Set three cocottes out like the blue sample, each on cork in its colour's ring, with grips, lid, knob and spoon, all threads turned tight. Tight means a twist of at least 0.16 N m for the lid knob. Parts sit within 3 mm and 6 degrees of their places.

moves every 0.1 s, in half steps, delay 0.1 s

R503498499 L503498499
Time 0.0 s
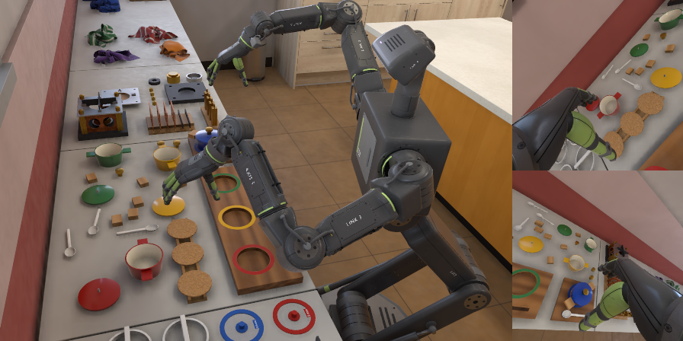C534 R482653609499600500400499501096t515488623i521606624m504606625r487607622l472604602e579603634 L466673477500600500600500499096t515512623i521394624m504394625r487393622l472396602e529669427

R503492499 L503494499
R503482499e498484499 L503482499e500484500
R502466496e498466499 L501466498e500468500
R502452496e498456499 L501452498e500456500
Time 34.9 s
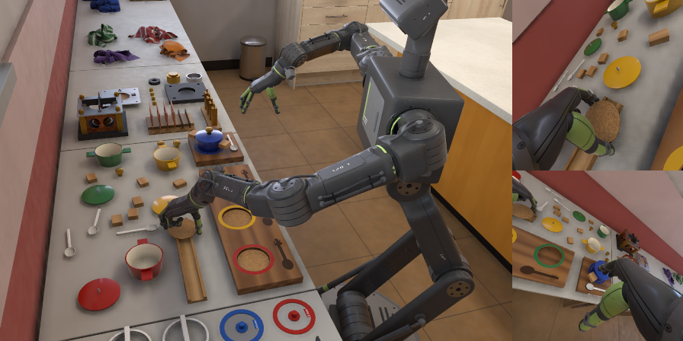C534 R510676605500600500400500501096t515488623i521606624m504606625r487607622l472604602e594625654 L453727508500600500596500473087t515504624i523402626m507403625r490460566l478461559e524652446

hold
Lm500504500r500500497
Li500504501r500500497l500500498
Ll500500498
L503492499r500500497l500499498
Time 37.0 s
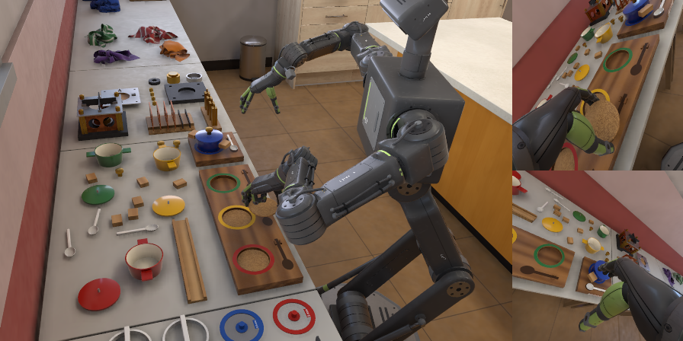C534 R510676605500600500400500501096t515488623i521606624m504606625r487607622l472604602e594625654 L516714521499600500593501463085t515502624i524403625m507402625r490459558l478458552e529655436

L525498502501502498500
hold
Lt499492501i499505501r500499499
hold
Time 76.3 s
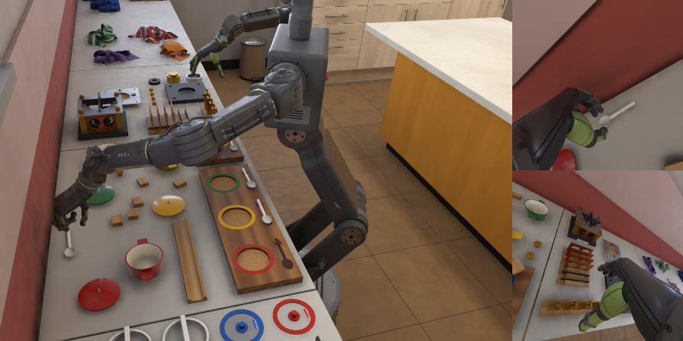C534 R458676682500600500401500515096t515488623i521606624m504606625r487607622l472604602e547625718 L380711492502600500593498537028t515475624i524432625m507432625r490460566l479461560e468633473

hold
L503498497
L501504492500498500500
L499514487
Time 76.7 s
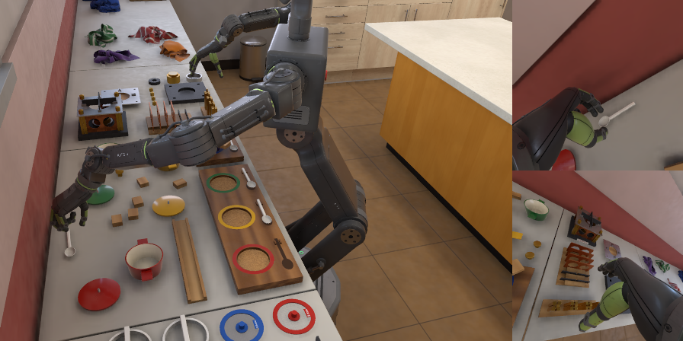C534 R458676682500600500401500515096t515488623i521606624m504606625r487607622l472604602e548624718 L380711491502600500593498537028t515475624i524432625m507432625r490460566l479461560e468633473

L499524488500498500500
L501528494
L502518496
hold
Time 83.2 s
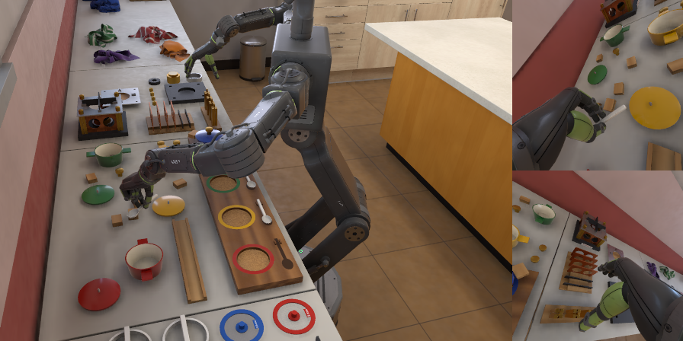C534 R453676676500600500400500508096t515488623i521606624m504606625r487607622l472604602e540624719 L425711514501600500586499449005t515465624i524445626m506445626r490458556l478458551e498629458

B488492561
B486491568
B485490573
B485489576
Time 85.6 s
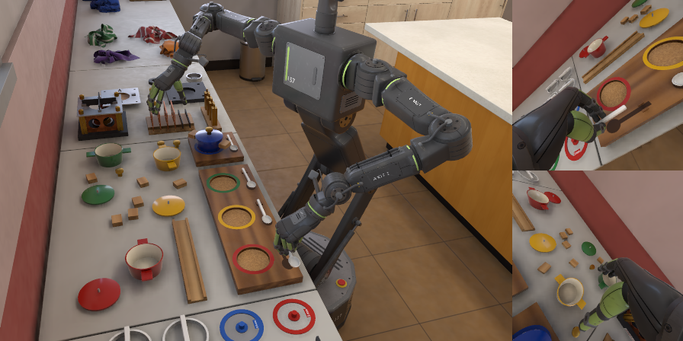C534 R432676606500600500424500435096t515488623i521606624m504606625r487607622l472604602e463624698 L529712471500600500596500526005t515465624i524445626m507446626r490457556l478458551e620629484

L515530500
L507522499t502491497
hold
L501498503498498499500
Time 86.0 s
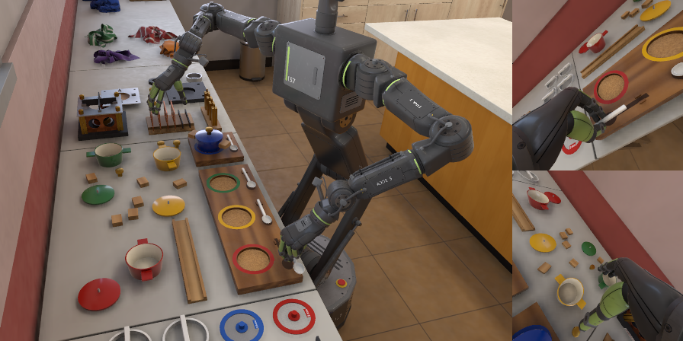C534 R432676606500600500424500435096t515488623i521606624m504606625r487607622l472604602e463624698 L531716471500600500596500527005t516465624i524445626m507446626r490457556l478458551e620630484

L501496503
L502496501500500500500
hold
hold
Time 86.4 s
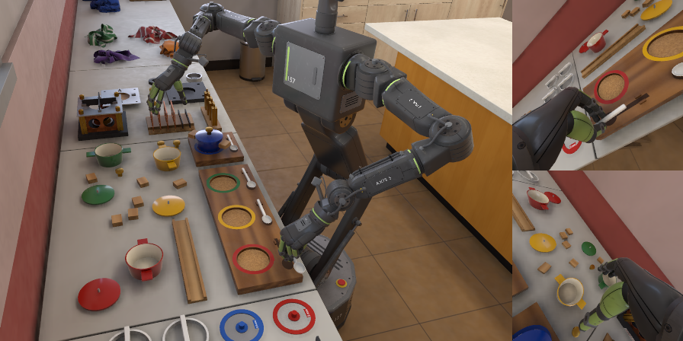C534 R432676606500600500424500435096t515488623i521606624m504606625r487607622l472604602e463624698 L531716471500600500596500527005t516465624i524445626m507446626r490457556l478458551e620630484

hold
L491502509498502499500t500491498
L483508519496504498500
L482516521494506499500
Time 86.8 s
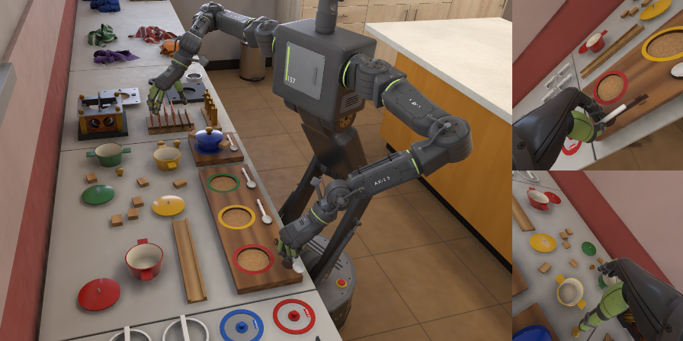C534 R432676606500600500424500435096t515488623i521606624m504606625r487607622l472604602e463624698 L529717472501600499597500526005t516465624i524445626m507446626r490457556l478458551e618631483

L486520516
L493520510498502499500
L499516502
hold
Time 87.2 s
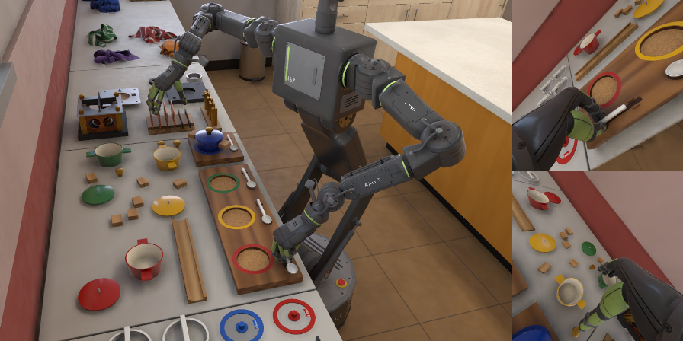C534 R432676606500600500424500435096t515488623i521606624m504606625r487607622l472604602e463624698 L527721474501600497597500524005t516465625i524445626m507446626r490457556l478458551e616633483

L502500501
hold
hold
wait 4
L501498503500502500500
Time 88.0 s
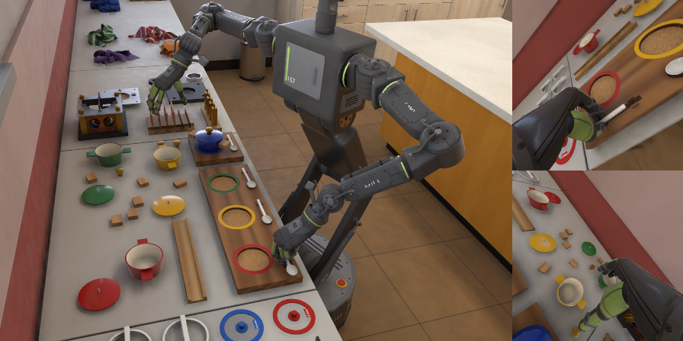C534 R432676606500600500424500435096t515488623i521606624m504606625r487607622l472604602e463624698 L527722474501600497597500524005t515465625i524445626m507446626r490457556l478458551e615634482

L500498504
L499496508500502500500
L500496511
L499498513
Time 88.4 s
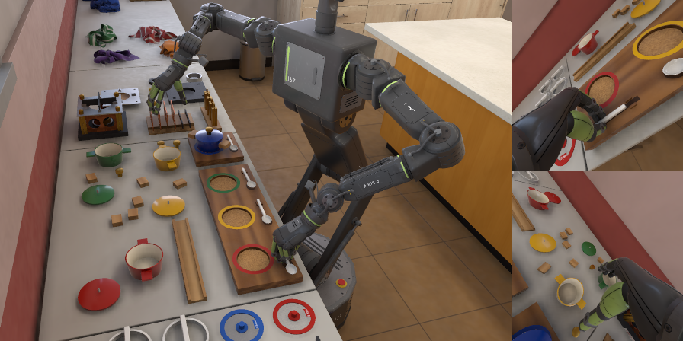C534 R432676606500600500424500435096t515488623i521606624m504606625r487607622l472604602e463624698 L527722476501600497597500523005t515465625i524445626m507446626r490457556l478458551e615634482

L499498513
L499498513
L500498511
L500498511
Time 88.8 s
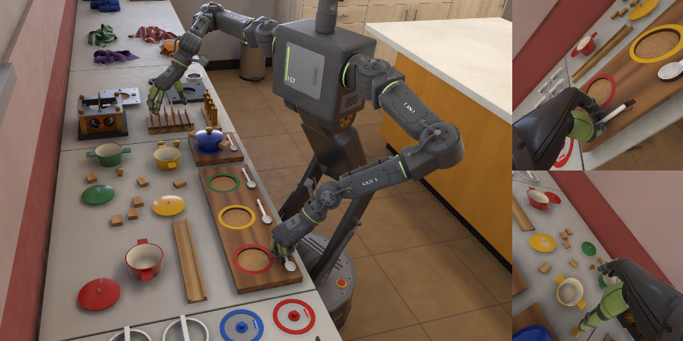C534 R432676606500600500424500435096t515488623i521606624m504606625r487607622l472604602e463624698 L526722478501600497597499523005t515465625i524445626m507446626r490457556l478458551e615634482

L498498510
L497498512
L499498513
L500498511
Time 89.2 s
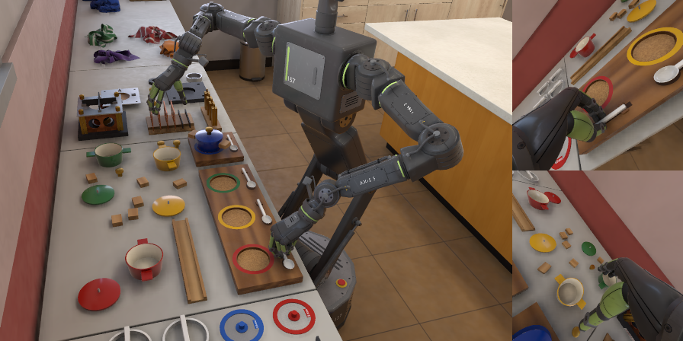C534 R432676606500600500424500435096t515488623i521606624m504606625r487607622l472604602e463624698 L526722480501600497597500523005t515465625i524445626m507446626r490457556l478458551e615635482

L500500509502500501500
L500500511505500502500
L499500508505500502500
L501500503t499490497i499503499m499505498
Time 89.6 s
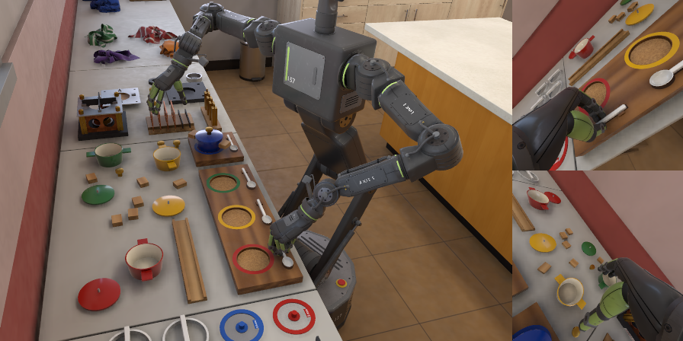C534 R432676606500600500424500435096t515488623i521606624m504606625r487607622l472604602e463624698 L525722482500600499597500523005t515465625i524445626m507446626r490457556l478458551e614635482

hold
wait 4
L502500501
L502502501
hold
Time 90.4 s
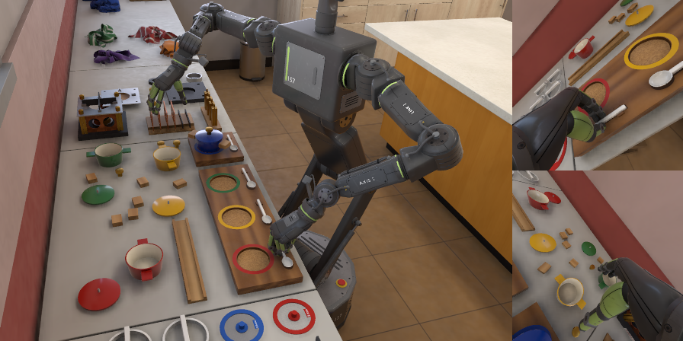C534 R432676606500600500424500435096t515488623i521606624m504606625r487607622l472604602e463624698 L525723482500600500597500523005t515465624i524445626m506446626r490457556l478458551e614635482

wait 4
Rt500499500i500502500
Rt500493497i500508496m500504498r500502499
Rt500485492i500512493m500513492r500509495l500505497
Rt501481488i500519487m500516489r500516490l499509494
Rt498483487i500519485m500515488r500518487l498516486
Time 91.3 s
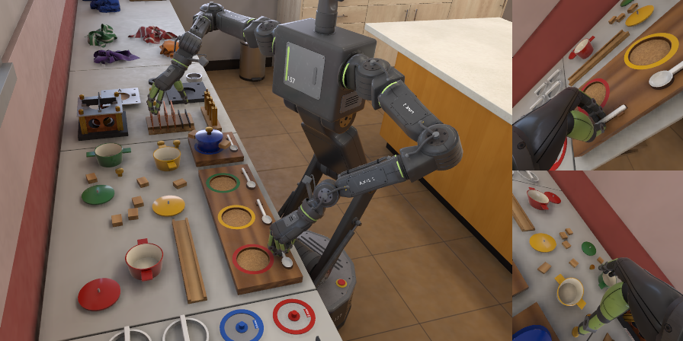C534 R432676606500600500424500435096t515477618i521613621m504615620r487613618l472607601e463624698 L525723482500600499597500522005t515465624i524445626m506446626r490457556l478458551e614635482

Rt499490491i500512489m500511491r500511491l498516485
Rt500496495i500506494m500508494r500508493
Rt501499498r500505496
Rl499503497
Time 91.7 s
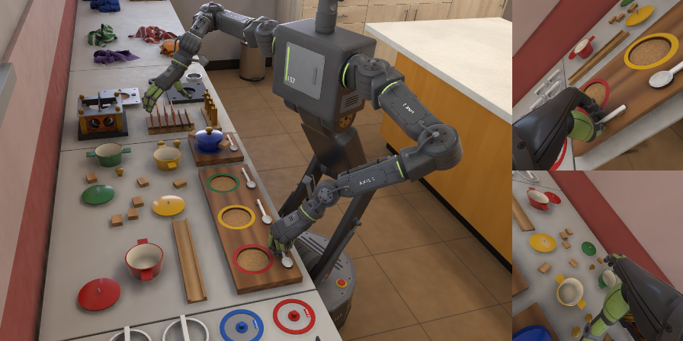C534 R432676606500600500424500435096t515464607i521629608m504628609r487628607l470622587e463624698 L525723482500600499597500522005t515465624i524445626m506446626r490457556l478458551e614635482

R494502499500506500500t500507507i500488510m500488510r500488510l502490510 Lt500495499i500502500m500503499
R480508500500514500500t500512510r500488510 L502500501t499500500i500501500m500501500
R462516501500526500500t500511509i500491507m500489509r500491506 Lt500502500i500498500m500498500
R441524500500542500500t500507505m500498502r500496503 Lt500504500i500495500m500496500
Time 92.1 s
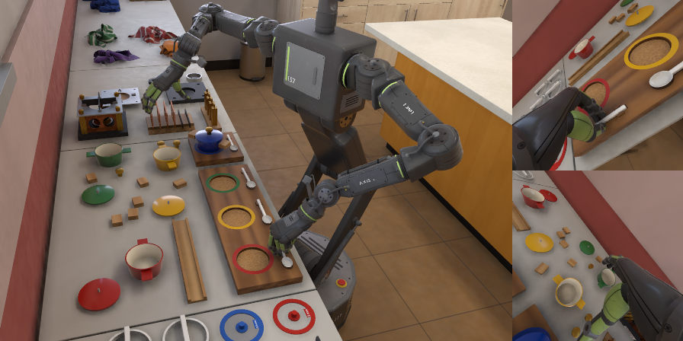C534 R430677606500600500421500439096t515470613i521621615m504621616r487621613l471616593e462625697 L525722482500600499597500523006t515466625i524445626m507445626r490457556l478458551e614635482

R426532500502552501500t500503501i500494503m500498500 Lt500508499i501488499m500488499r500501502l500501501
R419536501502556501500t500495496i500498501m500499500 Li500487499m500487499r500502506l501502505
R417536500501558503500t500498498r500499500 L502490501i500489499m500493500r500501504l500501503
R417536500501560503500t500501501 L504476502t501501500m500499500r501503504l501501505
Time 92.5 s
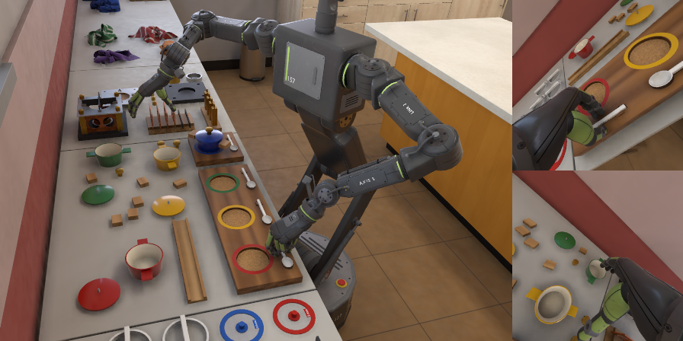C534 R412685606501600500403501477096t515474615i521615618m504617619r487617616l472614595e453633685 L525723482500600500597500523025t514474624i524433625m506433625r490459560l478460554e615635482

R417536500501558503500t500504502 L509454500500494500500t501498500i500501500m500502500r501502504l501501504
R416540502501558503500t500509503i500495502m500497501 L519434497502484501500i500504501
R418546503501558503500t500499500i500499500m500499500e470534423 L526418496502478501500r500500502l500500502
R421554500501556503500t500499500i500501500e475534419 L533410495500474500500r499499501
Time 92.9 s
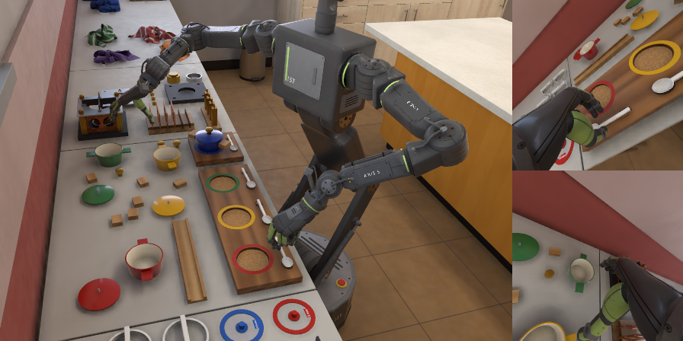C534 R396692606501600500401501515096t515479617i521615619m504616619r487617616l472614595e448639675 L527714482500600500596500528025t515473624i524432625m506434625r491461564l479461558e619632484

R436556500501544503500m500501500e480530426 L536406494500470500500i500501500r499499501l500500501
R462554501499528502500 L536404492500470500500r500499501
R484538502499514502500 L536406494500470500500r500499501
R497516503 L535412496501472498500r500500501
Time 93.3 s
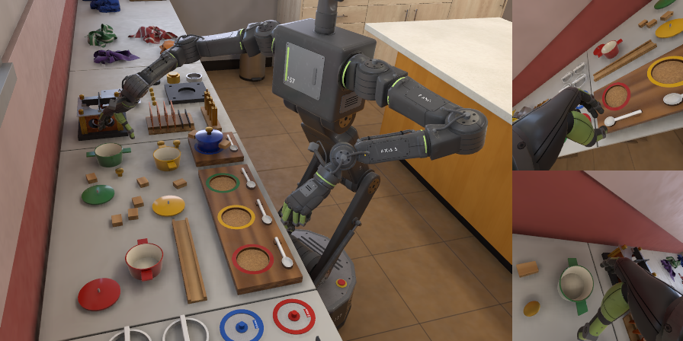C534 R382705606500600500411500546096t515478618i521616618m504616619r487617616l472614595e444645660 L534694480499600500588501548023t515472624i524434626m506435625r490460565l479461559e631627490

L530424496501476498500
L524440495500482500500
L514462498500488500500
hold
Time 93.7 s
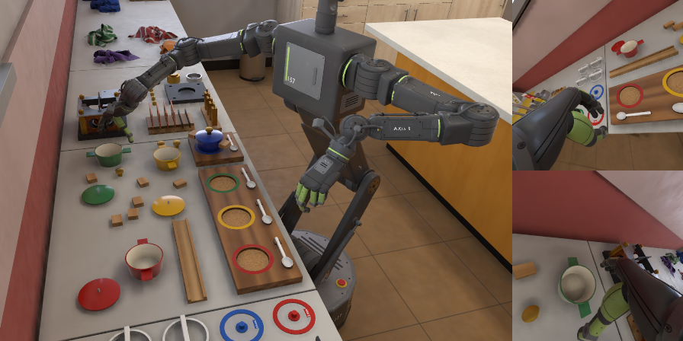C534 R382707606500600500412500548096t515478618i521616618m504616620r487617616l472614595e444646659 L541676479500600500577500564023t515472624i524434626m506435625r490460566l479461559e638625494

hold
hold
hold
hold
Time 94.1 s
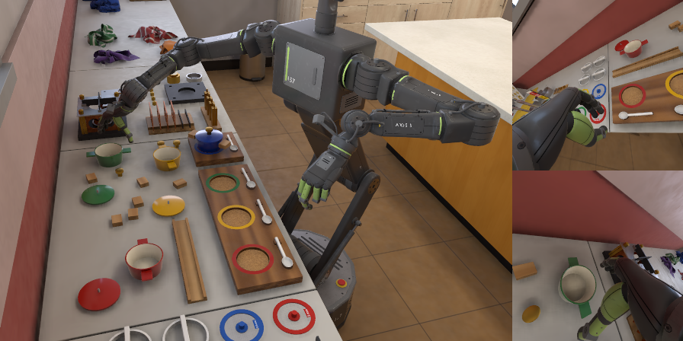C534 R382707606500600500412500548096t515478618i521616618m504616620r487617616l472614595e444646659 L541676479500600500576500565023t515472624i524434626m506435625r490460566l479461559e638625494

R503496503
hold
R502496501
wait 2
R491508496
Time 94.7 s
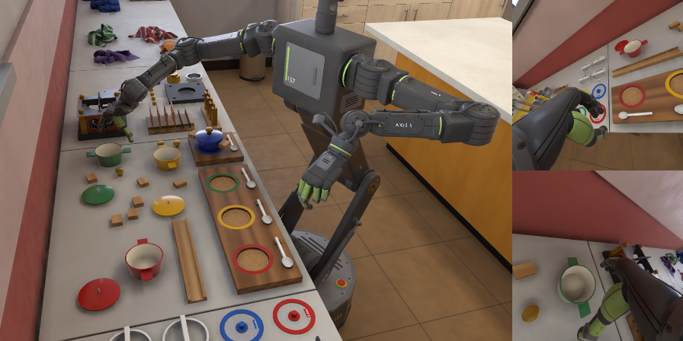C534 R382707606500600500412500548096t515478618i521616618m504616620r487617616l472614595e444646659 L541676479500600500576500565023t515472624i524434626m506435625r490460566l479461559e637625494

R478520490
R470530484
R466536483
R475540487
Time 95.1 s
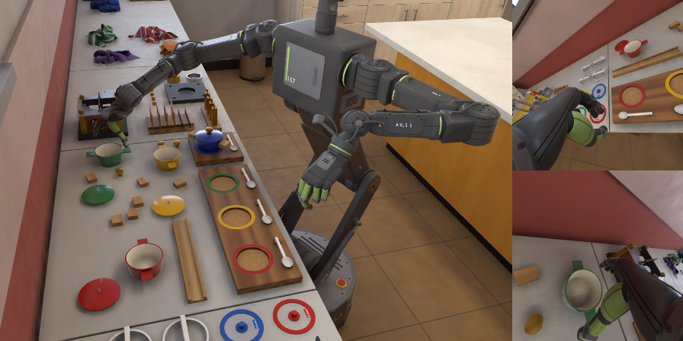C534 R375713603500600500412500548096t515478618i521616618m504616620r487617616l472614595e443649652 L541676479500600500576500565023t515472624i524434626m506435625r490460566l479461559e637625494

R485540494
R495534498
R500524500
R501512503500502500500
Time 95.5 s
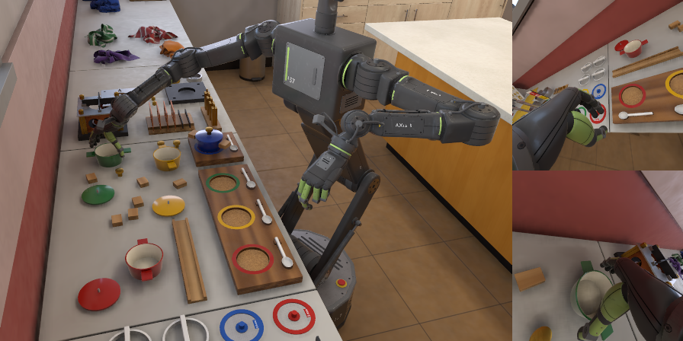C534 R373720602500600500412500548096t515478618i521616618m504616620r487617616l472614595e444652647 L541676479500600500576500565023t515472624i524434626m506435625r490460566l479461559e638625494

hold
hold
hold
Rt500510506i500487507m500488506r500489506l500490508
R502496501t500512506
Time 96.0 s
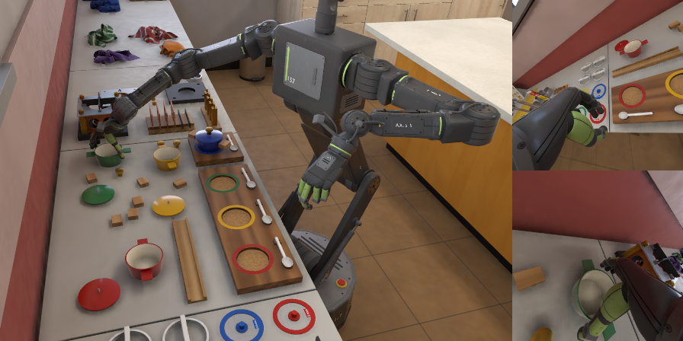C534 R373721602501600500413500549096t515480619i521613620m504613621r487614617l472611597e444653646 L541676479500600500576500565023t515472624i524434626m506435625r490460566l479461559e638625494

Rt500512505i500485505m500488504r500489504l500490507
Rt500512503i500488502m500489501r500489501l501490505
Rt500499499i500502499m500488500r500487500l500490505
Rm500489500r500488500
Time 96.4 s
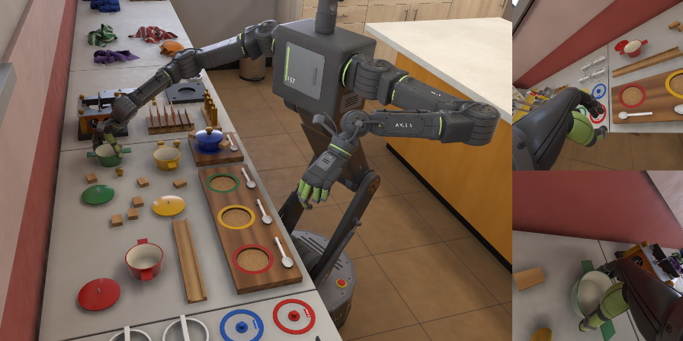C534 R373721602500600500413500549096t515489623i521601625m504598625r487597621l472596606e444653647 L541676479500600500576500565023t515472624i524434626m506435625r490460566l479461559e638625494

Rt500514503i500493502m500498500r500499500l500501500
Rt500534504i499481504m500497500r500504500
Rt501549502i499475504m500493500
Rt501544501m500489500r500495501
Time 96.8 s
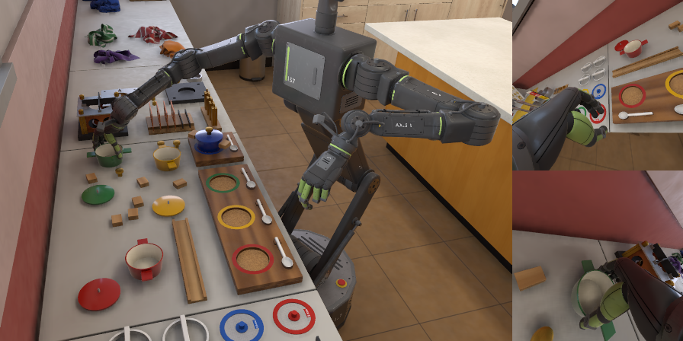C534 R374721601500600500413500549092t515493624i521600626m504599625r487598621l472595607e444653646 L541676479500600500576500565023t515472624i524434626m506435625r490460566l479461559e638625494

Rt501546501i499471501m501481499r501491501l500497501
hold
hold
Rt502549500i499477500
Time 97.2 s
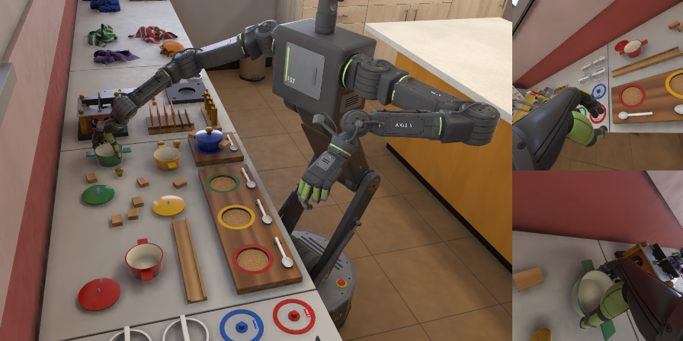C534 R373721602501600500413501549091t515491624i522597626m504598625r487595622l473590609e444653647 L541676479500600500576500565023t515472624i524434626m506435625r490460566l479461559e637625494

R503492499
R503474499
R511446496501494503500
R526422492501482503500e493464541
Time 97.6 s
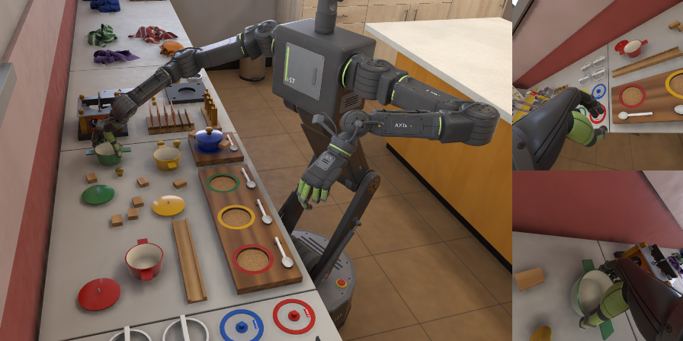C534 R374716601501600500412500547091t516492624i522597625m504598625r487595622l473589609e443651649 L541676479500600500576500565023t515472624i524434626m506435625r490460566l479461559e638625494

R548420486499468502500 L504496502
R571438477498454499500t500548500
R584462469499446497500
R586480468501444498500
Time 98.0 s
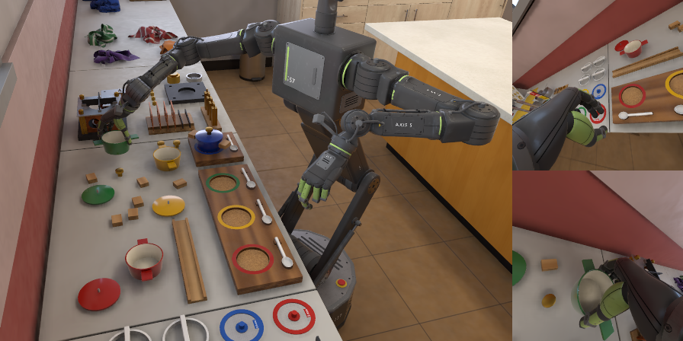C534 R388704596500600500402500517091t516492624i522597625m504598625r487595622l473589609e444645662 L541675479500600500576500565023t515472624i524434626m506435625r490460566l479461559e638625494

R586490468500442500500
R584494467498442499500
R584496467499442497500
R586496468499444497500e507486525
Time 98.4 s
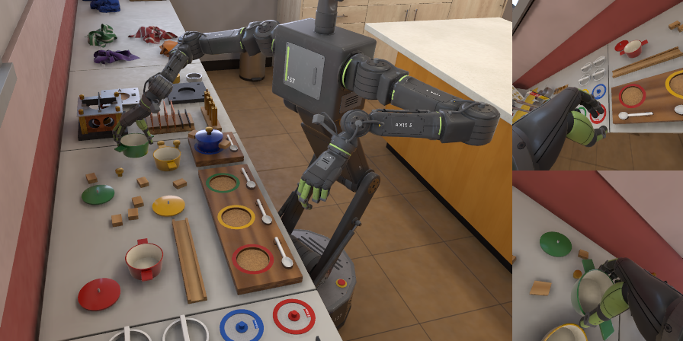C534 R406703589500600500404500474091t516492624i522597625m504598625r487595622l473590609e447643671 L541675479500600500576500565023t515472624i524434626m506435625r490460566l479461559e637625494

R588496469498444499500
R586492468498442499500
R586494468500442500500
R586496468500444500500t499547501
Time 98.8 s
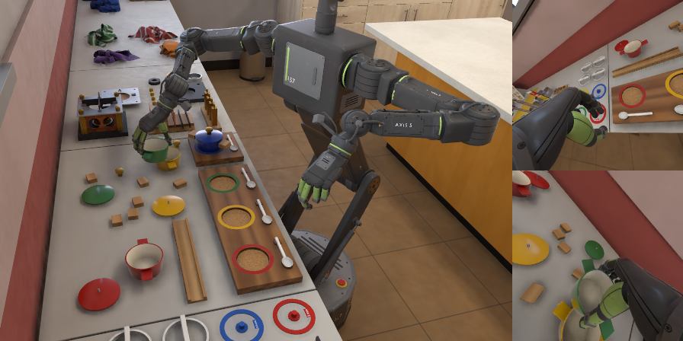C534 R425703582499600500424500435091t516492624i522597625m504598625r487595622l473590609e448642674 L541675479500600500576500565023t515472624i524434626m506435625r490460566l479461559e637625494

R586496468498444499500
R584494469498444499500
R585494470499442497500
R586494468499442497500e490498478
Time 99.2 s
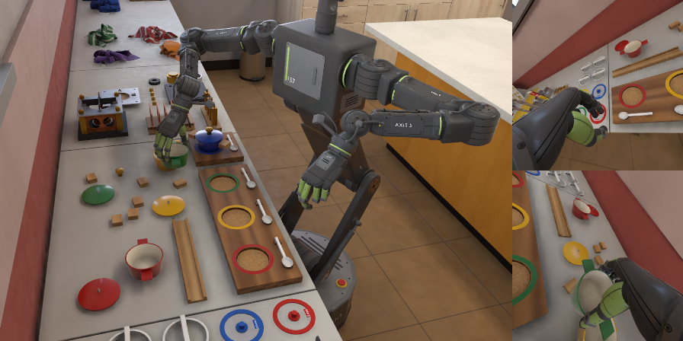C534 R444703575500600500458500409091t515491624i522597625m504598625r487595622l473590609e448642673 L541675479500600500576500565023t515472624i524434626m506435625r490460566l479461559e637625494

R584494467500444500500e487500470
R586494468500444500500e487506466
R585498470498444499500e487506459
R580500472498446499500i498476502
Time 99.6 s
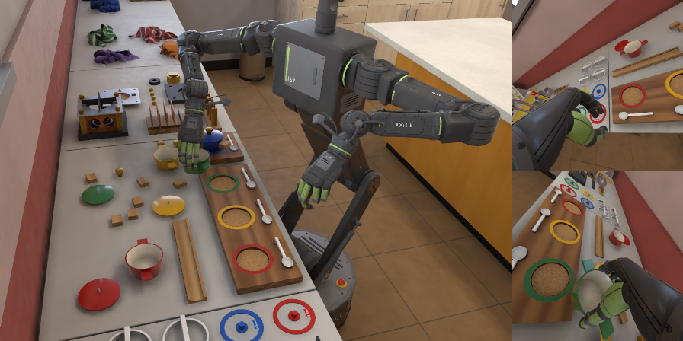C534 R462704568500600500500500400091t515491624i522597625m504598625r487595622l473590609e445643665 L541675479500600500576500565023t515472624i524434626m506435625r490460566l479461559e637625494

R570502476500452500500
R552508481500464500500
R531508490498480499500
R514502498498492499500
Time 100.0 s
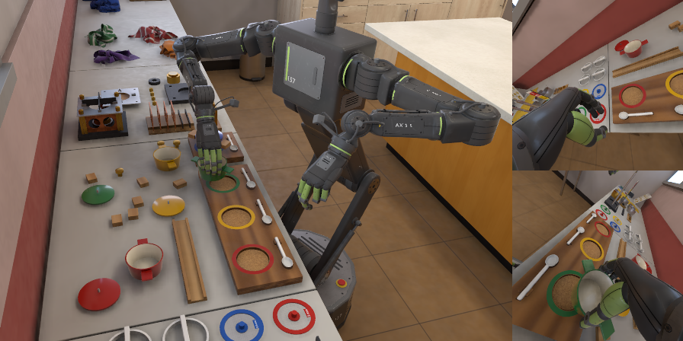C534 R474706563500600500527500404091t515491624i521597626m504598625r487595622l473591609e443645658 L541676478500600500576500565023t515472624i524434626m506435625r490460566l479461559e637625494

R503496503500498500500
hold
R501496503
hold
hold
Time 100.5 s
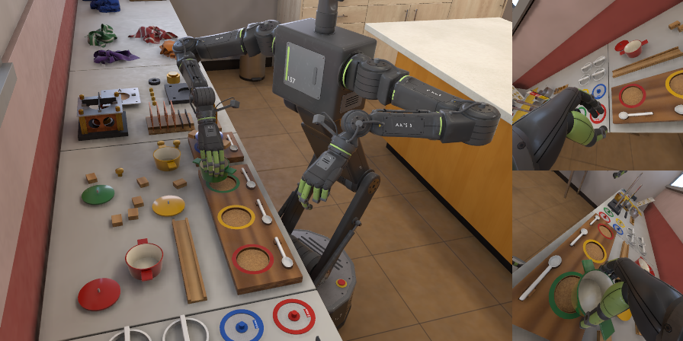C534 R474706563500600500528500404091t515491624i521597626m504598625r487595622l473591609e443646657 L541675479500600500576500565023t515472624i524434626m506435625r490460566l479461559e637625494

Rt499546501i498475501m501482500r502494500
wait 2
R515508505501500503500
R529522508502500505500
R535530509502502505500
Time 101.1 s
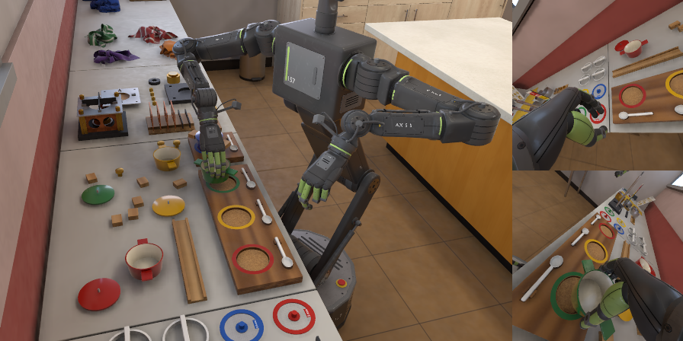C534 R476708564499600501528501404091t514491624i521597626m504598625r488595622l473591609e443646657 L541675479500600500576500565023t515472624i524434626m506435625r490460566l479461559e637625494

R529532508502502505500
R519530506
R507522503
R501510503
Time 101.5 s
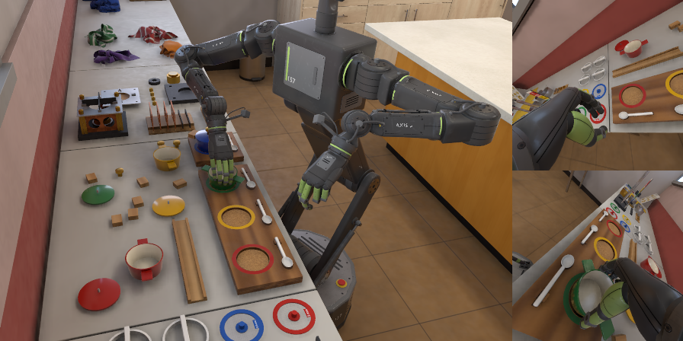C534 R481716565496600502527503404091t514491624i521597626m504598625r488595622l473591609e445652655 L541675479500600500576500565023t515472624i524434626m506435625r490460566l479461559e637625494

hold
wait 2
R498496504
R498498504
hold
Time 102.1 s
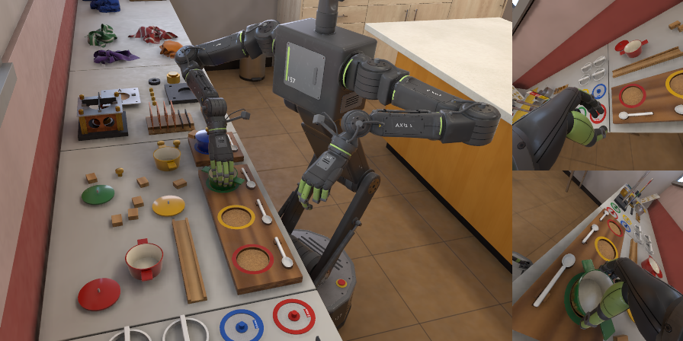C534 R481716565496600502527503404091t514491624i521597626m504598625r488595621l473591609e445653655 L541676479500600500576500565023t515472624i524434626m506435625r490460566l479461559e637625494

R500500504
hold
hold
R501496503500500500500
hold
hold
Rt500545502r501493500
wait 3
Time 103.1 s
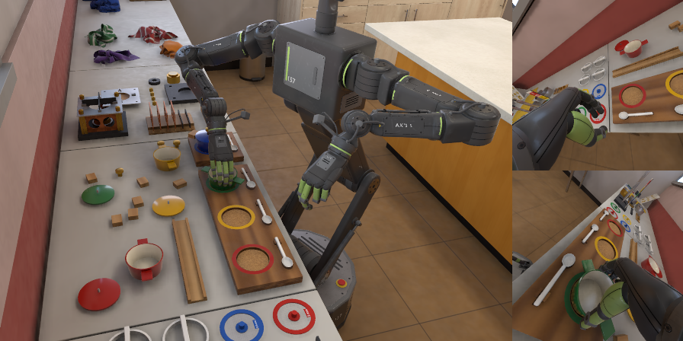C534 R481716565496600502527503404092t514491624i521597626m504598625r487595621l473591609e445653655 L541675479500600500576500565023t515472624i524434626m506435625r490460566l479461559e637625494

hold
R501498503t500532503i498483501m500488500r501495500l500501500
R501500503t500509502i499495501m500496500r500499500
R499502502t500499499i500501500m500501500r500501500
Rt500497498i500503500m500504500r500504500l500503499
Rt500495497m500507500r500507500l500505498
